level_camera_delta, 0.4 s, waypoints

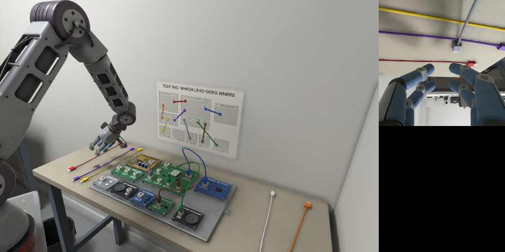R -400 455 879, -61 76 21, -34 -1 -94, 25, tips 18 -21 146, 18 21 147, -18 21 147, -18 -21 147. Base. Camera 531, 1 35 94, 100 -3 0

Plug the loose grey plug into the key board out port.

R491503470502502504500t500500500i500500500m500500500r500500500 B500500500
